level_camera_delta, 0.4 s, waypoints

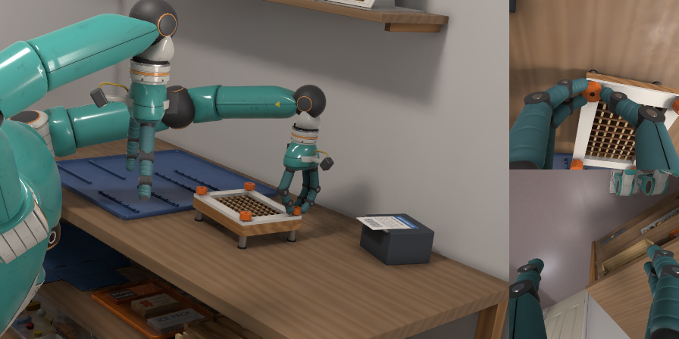R -133 368 1245, 0 100 0, -20 0 98, 126, tips 0 -75 146, 12 74 147, -12 74 147. L 151 555 1772, 0 100 1, -74 0 -67, 14, tips 0 16 145, 12 -15 146, -12 -15 146. Base. Camera 637, 3 26 96, 99 -11 0

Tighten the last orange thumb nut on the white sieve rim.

R500500500 L500498500500501500505t500503500i500497500m500497500 B499500500
